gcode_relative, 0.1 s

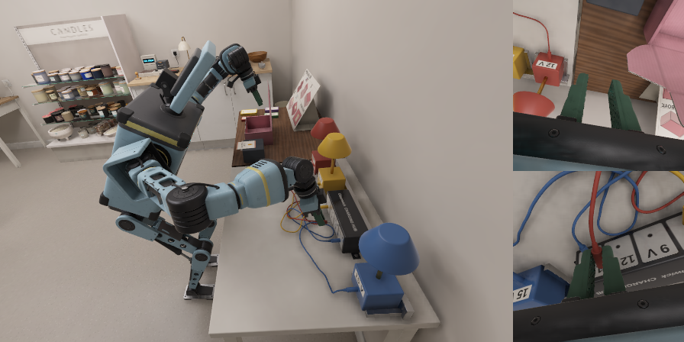R 648 -381 888, 36 -10 -93, 23 97 -2, 11. L 482 170 1102, 35 1 -94, 0 100 1, 26. Base. Camera 489 -927 1484, -4 82 -57, 100 -1 -9

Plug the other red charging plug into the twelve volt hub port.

T1 G91 G1 X1.0 Y1.4 Z-6.0 A0.0 B0.0 C1.8 S0.0
